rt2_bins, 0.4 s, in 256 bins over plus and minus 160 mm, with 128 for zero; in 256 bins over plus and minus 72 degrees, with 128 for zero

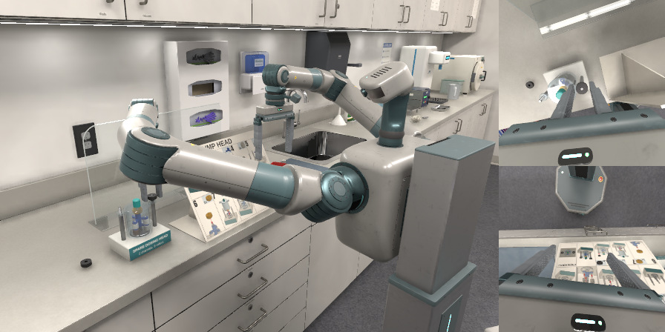R 435 79 235, 0 0 -100, 0 100 0, 128. L 534 491 152, 0 0 -100, 3 -100 0, 37. Base. Camera -454 902 615, 73 -59 -34, -63 -78 0

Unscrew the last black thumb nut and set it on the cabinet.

0 128 128 128 128 128 128 0 129 128 128 128 128 127 210 128 128 128
